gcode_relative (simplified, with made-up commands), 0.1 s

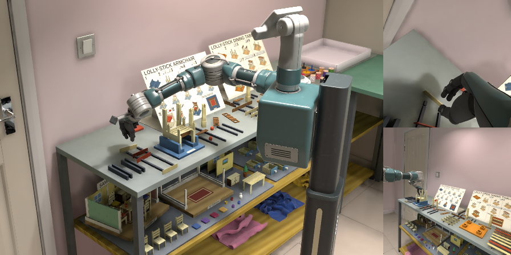R 679 -107 70, -3 -22 -98, 85 -52 9, 14, tips 15 32 124, 24 61 125, 6 61 125, -10 40 66, -21 39 59. Base. Camera -282 1581 1037, 35 -83 -43, -92 -39 1

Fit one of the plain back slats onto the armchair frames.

G91 G1 X3.6 Y-0.7 Z-5.1 A-0.3 B0.2 C-0.3 S6.4
M100 (thumb) 0.1 -1.1 0.4
M100 (index) 0.0 1.0 0.4
